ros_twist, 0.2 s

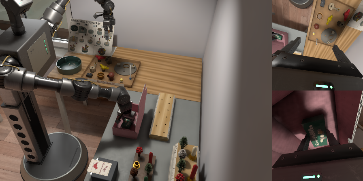R 649 -25 25, 6 26 -96, -97 25 1, 54. L 434 416 405, 0 0 -100, 0 100 0, 110. Base. Camera 830 -1085 1229, -10 75 -66, 99 15 2

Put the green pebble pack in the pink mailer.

right_twist: {linear: {x: 0.001, y: 0.002, z: -0.009}, angular: {x: 0.01, y: 0.01, z: 0.01}}
right_gripper: {position: 0.068}
left_twist: {linear: {x: 0.000, y: 0.000, z: 0.000}, angular: {x: 0.00, y: 0.00, z: 0.00}}
left_gripper: {position: 0.110}
cmd_vel: {linear: {x: 0.000, y: 0.000}, angular: {z: 0.00}}
